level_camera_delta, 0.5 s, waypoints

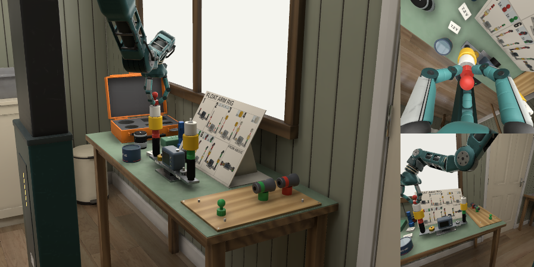R -176 384 1852, 0 100 -1, 64 -1 -77, 21, tips 0 -19 150, 16 9 150, -16 9 151. Base. Camera 635, 0 27 96, 100 0 0

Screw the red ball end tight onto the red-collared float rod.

R500499500500555500485t500519490i475485482m526484481 B500500500
